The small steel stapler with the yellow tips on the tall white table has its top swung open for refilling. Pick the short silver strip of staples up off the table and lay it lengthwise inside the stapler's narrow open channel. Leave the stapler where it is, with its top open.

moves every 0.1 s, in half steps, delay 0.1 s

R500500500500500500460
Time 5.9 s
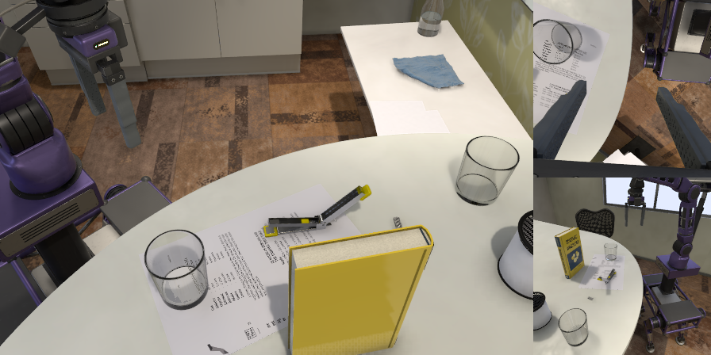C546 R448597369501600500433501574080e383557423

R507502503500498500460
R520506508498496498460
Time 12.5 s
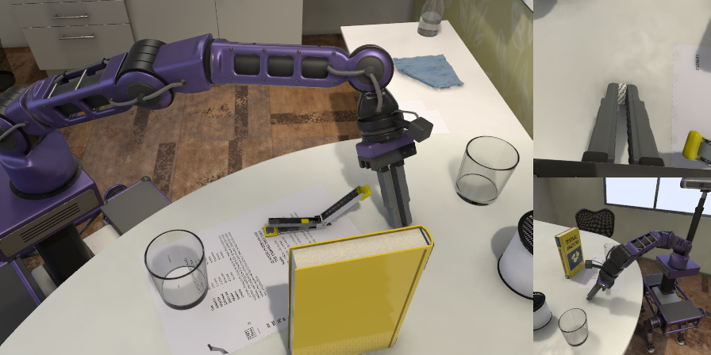C546 R551649367525583450411500455009e449608414

hold
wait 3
R498492509502502500500
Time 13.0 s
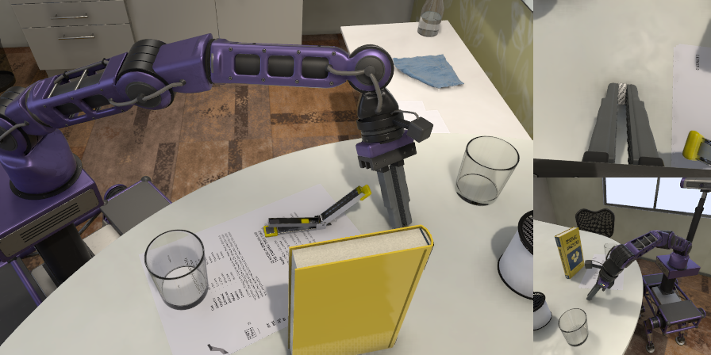C546 R551649367525583450411500455008e449608414

R495480522505504497500
R488464538510512492500
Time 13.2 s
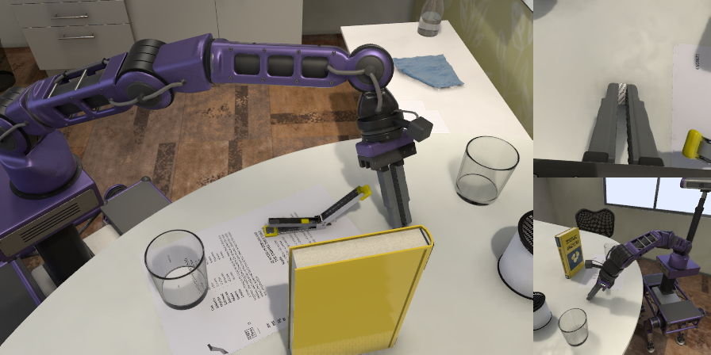C546 R551648367525583451410500456008e449608415

R479454546517526484500
R474450547525548472500
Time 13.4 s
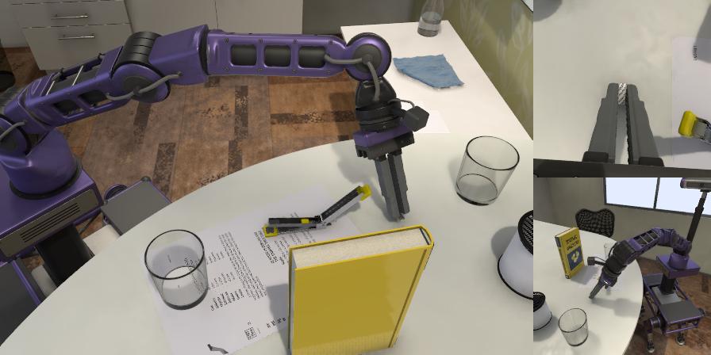C546 R550644371525584453409505459008e448604416

R470450541531568462500
R469456534534576462500
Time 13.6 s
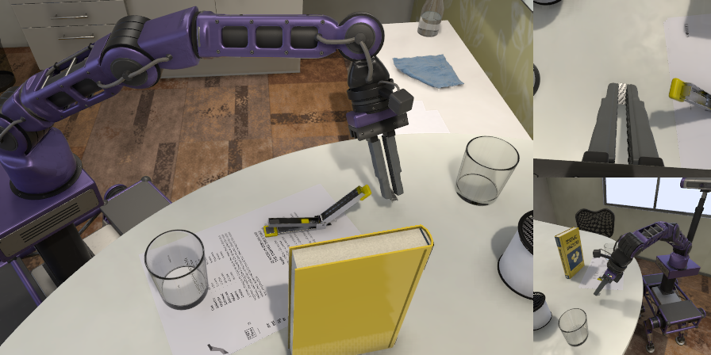C546 R547639377526586456404517476008e444597417

R469464525534576462500
R467468516533578464500
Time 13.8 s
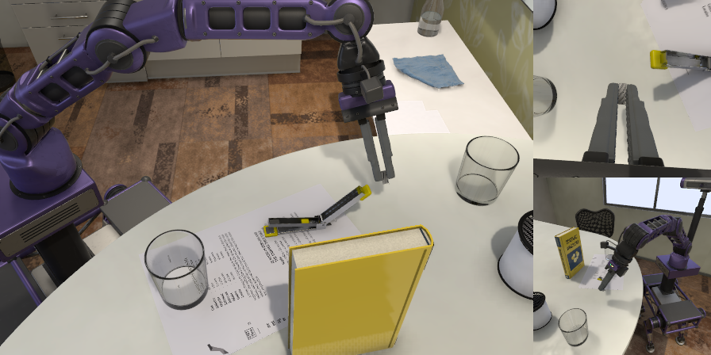C546 R543634381527587460406533508008e440591418

R466470514533580466500
R467476509536580467500
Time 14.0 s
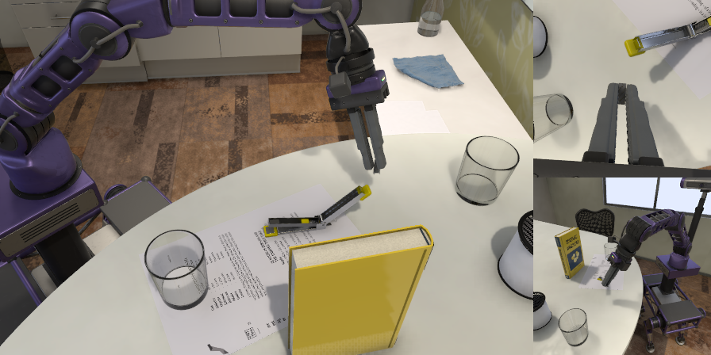C546 R540630382529588463418543539008e435585419

R464478506536582467500
R463482500536582469500
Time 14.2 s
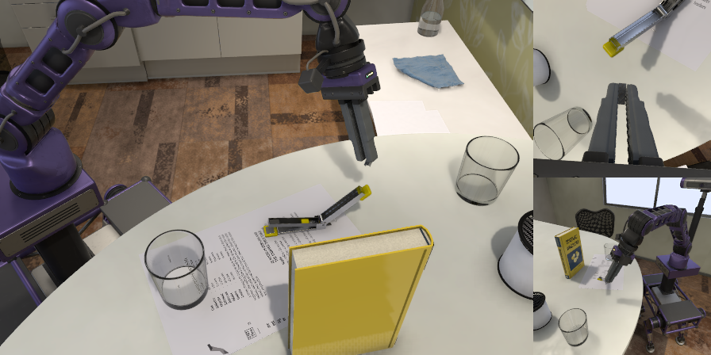C546 R536627384529590467440544567008e431581420

R465484500537580471500
R462486494537582473500
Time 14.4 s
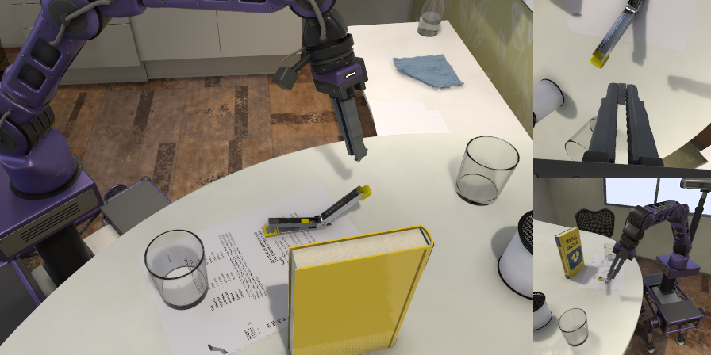C546 R532625384530590470470539587008e427577420

R463488492536582476500
R463490490536582478500
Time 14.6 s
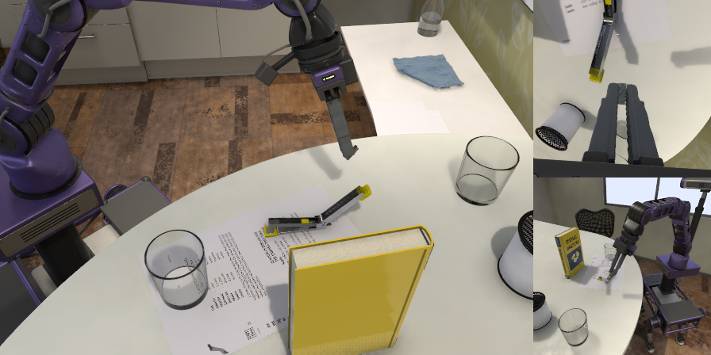C546 R528624383531591474502527596008e423574421

R462492488538584479500
R462496484538584479500
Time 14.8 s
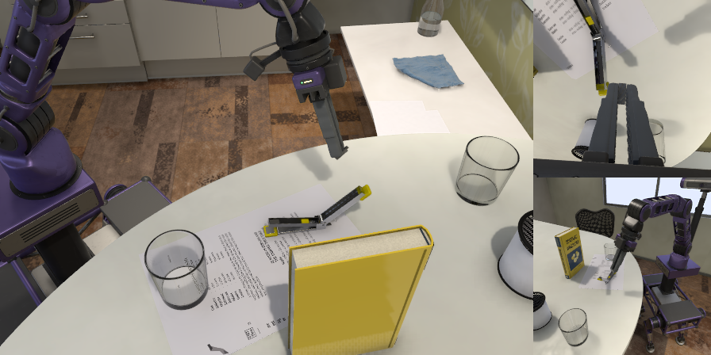C546 R524622382532592477534512593008e420572421

R461498482539584481500
R461498482539584483500e470484492
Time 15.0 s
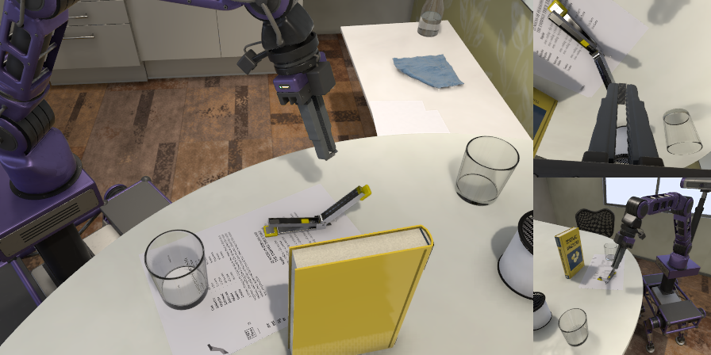C546 R519622380532593480562495578008e416570422

R463502480538582485500
R462504478538582485500
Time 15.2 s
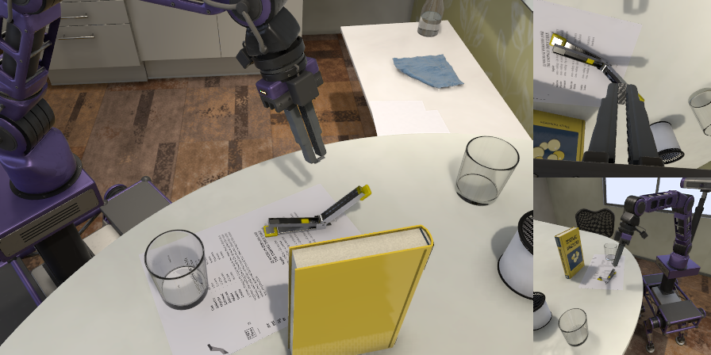C546 R515622378533593484582480553008e413568421

R462504478538584487500
R462506476541586489500
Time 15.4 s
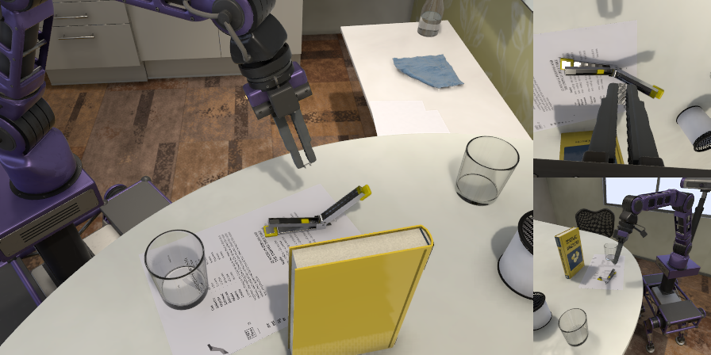C546 R511622376534593488593469522008e410566421

R462508476541582491500
R462510476541582493500
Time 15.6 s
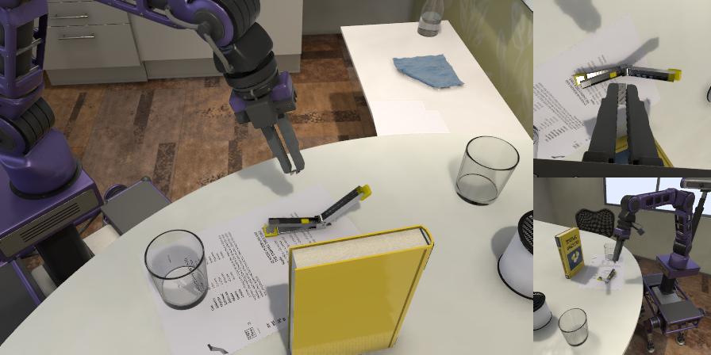C546 R507623373534593491592465486008e408565421

R462512476540584495500
R463514480540584497500
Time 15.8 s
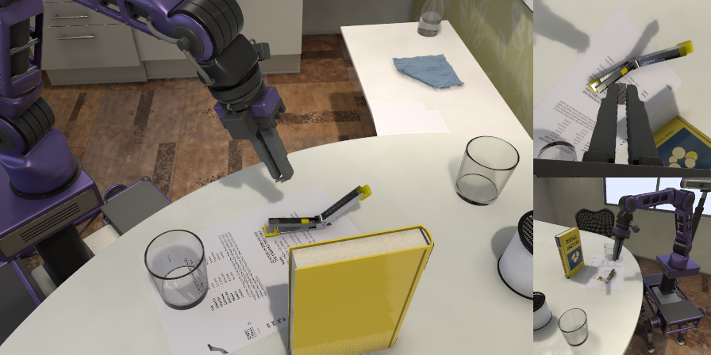C546 R502624370535594496581467452008e406564420

R461516482540580497500
R466516483536572498500
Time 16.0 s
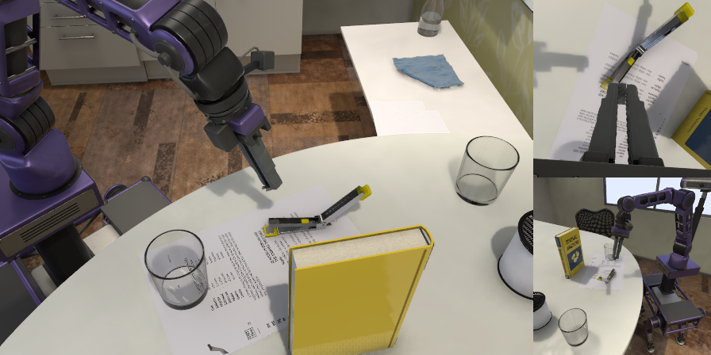C546 R498625368536593499561476425008e405564420

R473512488531560501500
R480510492523546501500
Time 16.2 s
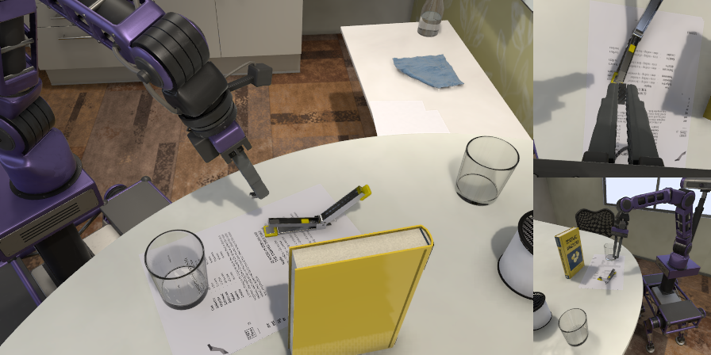C546 R494627366537593502537488408008e403563420

R487508495515530501500
R493502497506514501500
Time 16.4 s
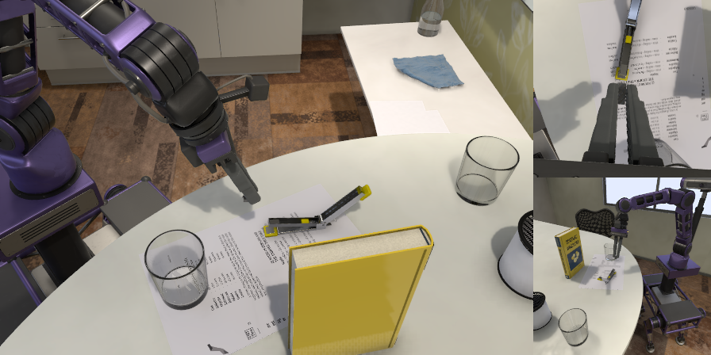C546 R492628365537593505519497402008e402563420

hold
R500500500500500500500
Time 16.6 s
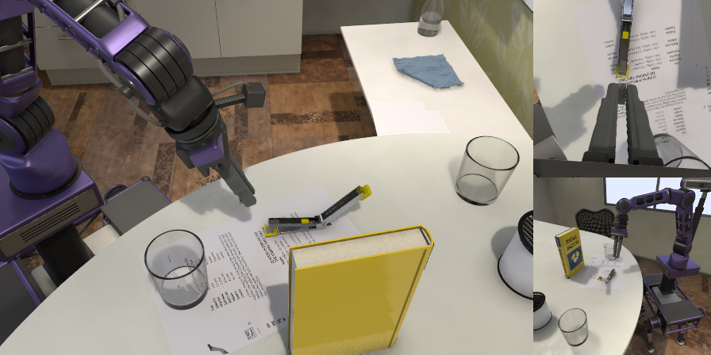C546 R491629365537593505513500401008e402563420

hold
R502502500
R511506502
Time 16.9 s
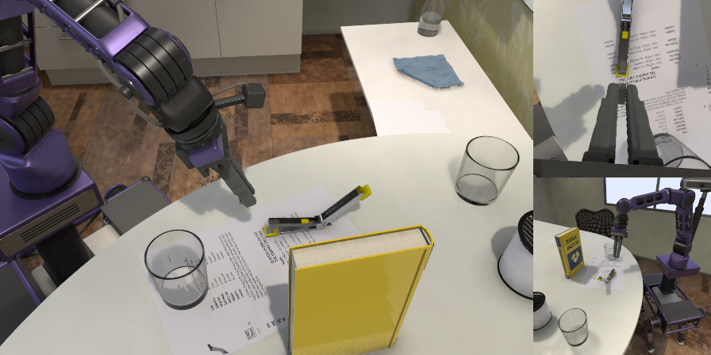C546 R491629365537593505513500401008e402563420

R523510503
R538518506
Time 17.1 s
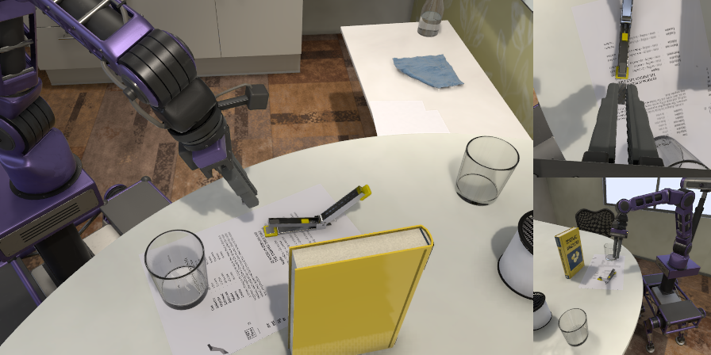C546 R493630365537593505513500401008e403563420

R546526506
R548530506
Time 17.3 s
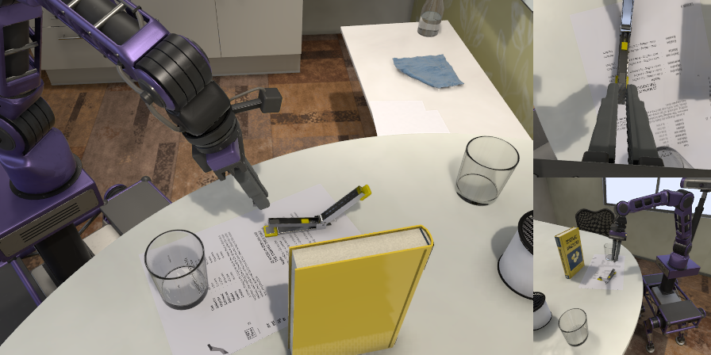C546 R497632365537593505513500401008e406565419

R546532504500498500500
R536530504
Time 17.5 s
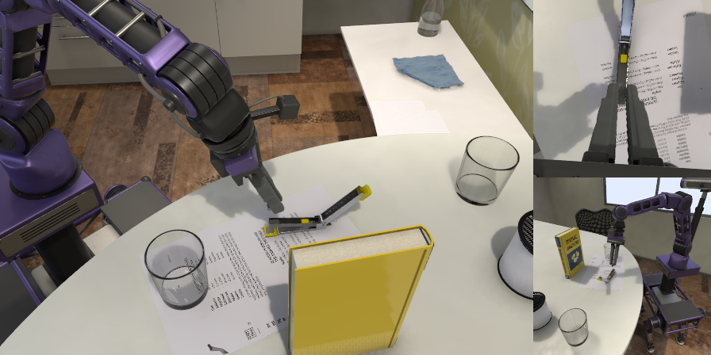C546 R503635366537593505513500401008e410567418

R523528501
R511520502
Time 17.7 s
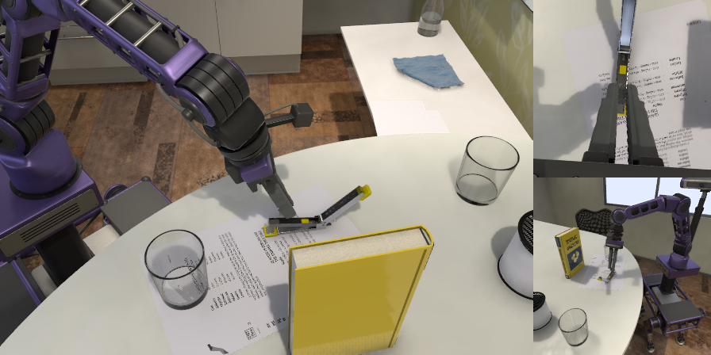C546 R506639367537593506514501401008e414569417

R504514501
R500506500
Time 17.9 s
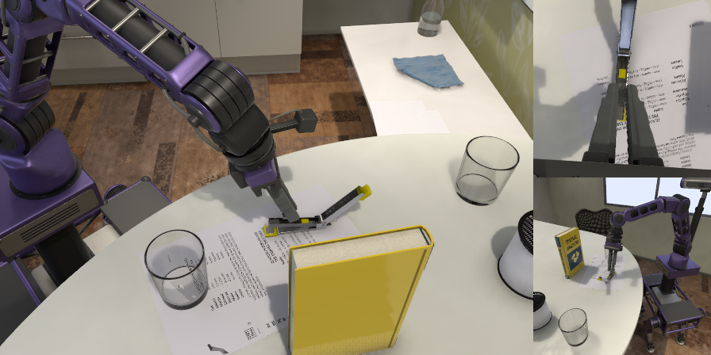C546 R507641367537593506514501401008e415570417

hold
hold
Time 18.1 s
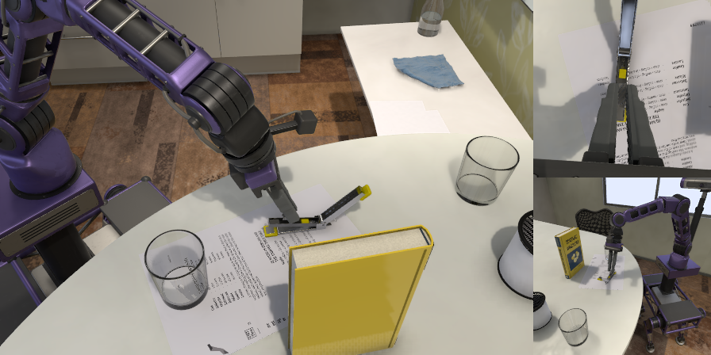C546 R507641367537593506514500401008e415570417

hold
R500502500
R500504500500500498500
R498506502
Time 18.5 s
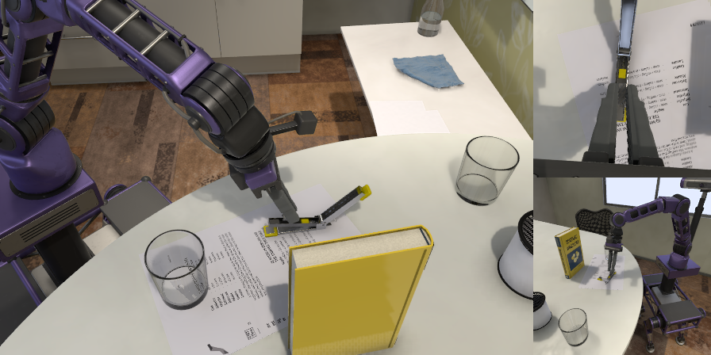C546 R507641367537593506514500401008e415570417

R498506500
R500506500
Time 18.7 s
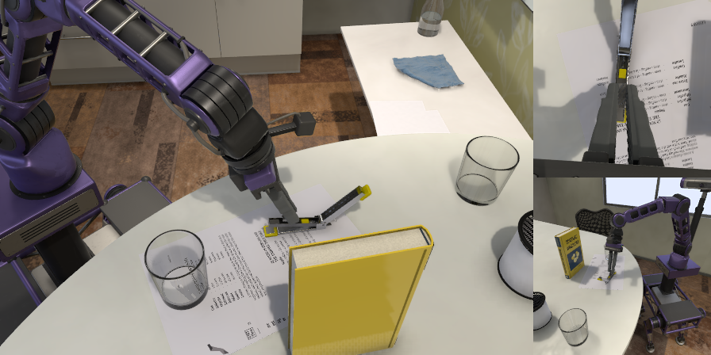C546 R507642367538592505514500401008e415570417

R500506500e496500493
R500506500
